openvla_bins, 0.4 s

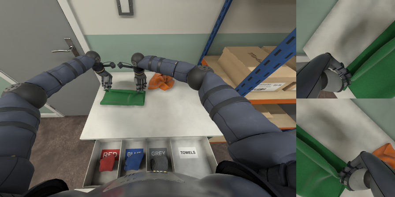R -67 -60 685, 1 92 39, -1 -39 92, 0, tips 15 39 125, 22 52 126, 4 51 127, -12 47 121, -28 49 109. L -280 -74 696, -9 91 39, -16 38 -91, 0, tips 13 -39 125, 21 -52 126, 5 -52 126, -13 -47 121, -27 -49 110. Base. Head -5 52. Camera 1356, 0 -62 -79

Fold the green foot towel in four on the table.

129 129 134 125 129 127 0 128 128 128 128 128 128 128 128 128 128 128 128 128 128 128 128 129 135 125 127 129 0 128 128 128 128 128 128 128 128 128 128 128 128 128 128 128 128 128 128 128 128
